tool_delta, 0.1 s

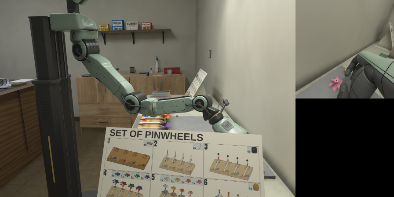R 385 433 879, 44 89 11, 35 -6 -94, 12, tips 22 34 129, 23 78 131, 8 52 89, -13 48 80. Base. Camera 498, -1 22 98, 100 2 0

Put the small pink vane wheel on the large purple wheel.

R503513509497500504500t500500500i500500500m500500500r500500500 B500500500
